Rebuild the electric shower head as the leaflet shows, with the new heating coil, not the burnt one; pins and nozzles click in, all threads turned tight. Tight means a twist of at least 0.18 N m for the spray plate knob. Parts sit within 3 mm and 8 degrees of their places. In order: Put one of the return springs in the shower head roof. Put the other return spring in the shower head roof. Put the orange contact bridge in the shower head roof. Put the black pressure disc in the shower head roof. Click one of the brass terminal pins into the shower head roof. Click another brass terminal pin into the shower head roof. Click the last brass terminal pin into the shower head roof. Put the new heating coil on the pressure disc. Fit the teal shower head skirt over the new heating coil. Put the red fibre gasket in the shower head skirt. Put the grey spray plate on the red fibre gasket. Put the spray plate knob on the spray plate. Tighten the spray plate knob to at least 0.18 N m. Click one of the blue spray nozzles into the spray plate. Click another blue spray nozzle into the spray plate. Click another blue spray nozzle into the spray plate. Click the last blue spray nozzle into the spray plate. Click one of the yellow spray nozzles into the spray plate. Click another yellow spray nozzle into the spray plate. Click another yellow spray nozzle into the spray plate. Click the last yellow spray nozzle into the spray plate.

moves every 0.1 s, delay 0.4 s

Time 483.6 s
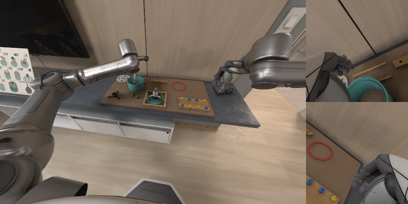C546 R582578353500600500513500599037t514524634i526577635m506577636r489544571e643515265 L471596402499600500513500401104t507525626i525374626m507373627r489373622e400565330 E509545

L499499499
hold
Li500502502m500503502r500501501
Lt501496501i500506504m500506504r500505504
Lt501492503i500509506m500509506r500508506
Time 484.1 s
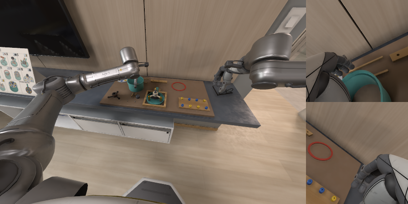C546 R582578353500600500513500599037t514524634i526577635m506577636r489544571e643515265 L471601402500600500513500401104t507525626i525374626m507373627r489373622e399567329 E509545

Lt501490504i500510506m500510506r500510506
Lt501491505i500511505m500511504r500511505
Lm500506502r500506503
Lt499507497i500502501m500500499r500505502
Lt499501499i500503501m500501500r500505501
Lt499493501i499507502m500502500r500504500
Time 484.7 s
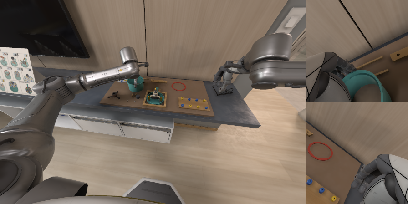C546 R582578353500600500513500599037t514524634i526577635m506577636r489544571e643515265 L471601402500600500513500401104t508516630i525385634m507385634r489384630e399567329 E509545

Lt499488503i499510503m500505501
Lt498490503r500502500
L499496499t499486502i500516502m500510501r500504501
L500492499t499485502
L500481499t499484503i499515502m500510501
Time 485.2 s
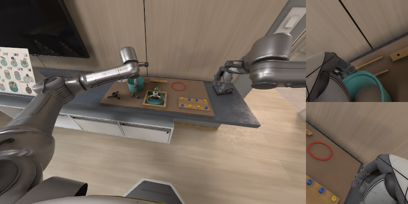C546 R582578353500600500513500599037t514524634i526577635m506577636r489544571e643515265 L471601402500600500513500401104t508517630i525388635m507387634r489390631e399567329 E509545

L503470496t499486502r500504501
L512464488t499486502
L523465478t499486502e513483509
L531469472t498486502e517485510
L533474469500500500500t498486502e521487511
